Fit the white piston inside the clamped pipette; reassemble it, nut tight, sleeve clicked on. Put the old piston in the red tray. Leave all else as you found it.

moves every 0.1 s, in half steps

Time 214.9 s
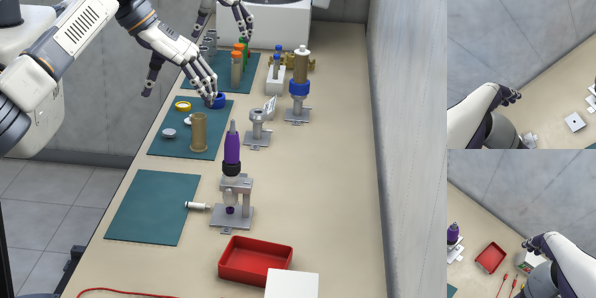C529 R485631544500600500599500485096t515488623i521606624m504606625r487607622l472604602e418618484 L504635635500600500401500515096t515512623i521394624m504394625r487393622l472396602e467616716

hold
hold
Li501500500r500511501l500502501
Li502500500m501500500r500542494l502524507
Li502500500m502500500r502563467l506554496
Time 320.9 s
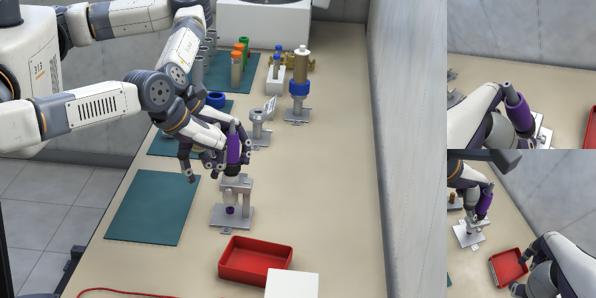C529 R496672541501600500593499536018t515524624i515569626m507543574r490540566l479539560e408622480 L511689584525591467421500439046t515484624i524422625m506423625r490459566l479461560e486630668

L496502498501444502500
hold
L498502501501492502500
hold
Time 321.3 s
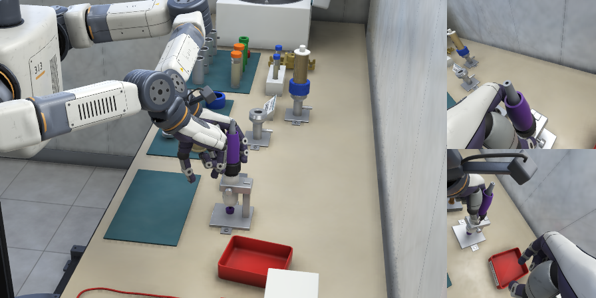C529 R496671541501600500593499536018t515524624i515569626m507543574r490540566l479539560e408622480 L510690585530591472433500426046t515484624i524422625m506423625r490459566l479461560e486632659

hold
Lt500497500i499504500m501503500
Lt500495500i499505500m501504500
Li500505500m500504500
Lt500496500i500505500m500504500
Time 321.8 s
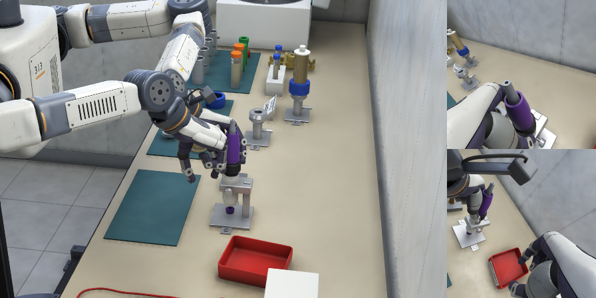C529 R496672541501600500593499536018t515524624i515569626m507543574r490540566l479539560e408622480 L510690585530591473433500426039t515480624i524427625m506426625r490459566l479461560e486632659

Lt500496500i500505500m500504500
Li500500499m500499500
Lt500494499i500504499m500503499l500500499
Lt501483496i499509498m500508498r500500497l500500498
Lt502474492i498515497m499514496l501500497
L501500502500516500500t502474492r499500497
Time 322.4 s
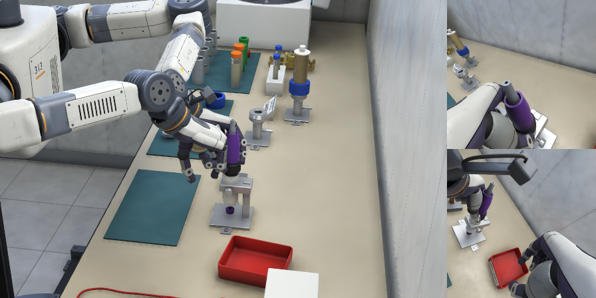C529 R496672541501600500593499536018t515524624i515569626m507543574r490540566l479539560e408622480 L510690585530591473433500426033t515476624i524429625m506428625r491459564l479461558e486632659

L503498500499540498500t503473491i498515496m499514495r499500497l501499497
L505498504499570498500m500514496r500500497e502488583
L508500504500596500500r500500497l500500498
L510500503500610500500r500499497l500500498e492502629
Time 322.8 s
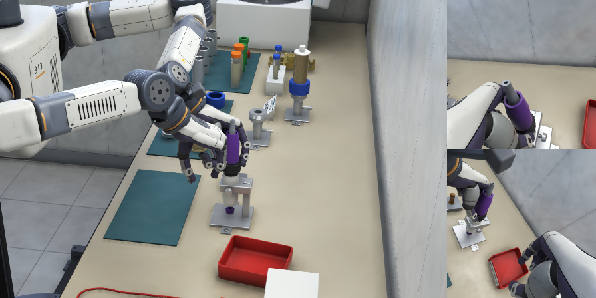C529 R496671541501600500593498536018t515524624i515569626m507543574r490540566l479539560e408622480 L510690585519591464412500452032t515476624i523430625m505429625r490459561l479460555e486630674

L508500501500616500500e485510624
L507500500499604498500m500513496r500499497l500499498e481496592
L507500500497588500500
L506500498498574501500
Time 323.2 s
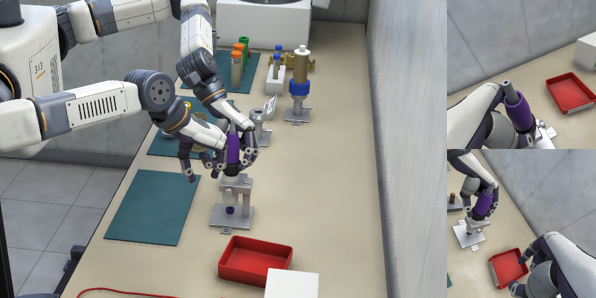C529 R496672541501600500593499536018t515524624i515569626m507543574r490540566l479539560e408622480 L511690585487592462405500531032t516476624i523430625m505429625r490458557l478460552e483630692

L506498498498568501500t501473492r500499499l500499499e496504515
L505498496500564500500
L506498495499562498500e507546500
L506498495499564498500e513586490
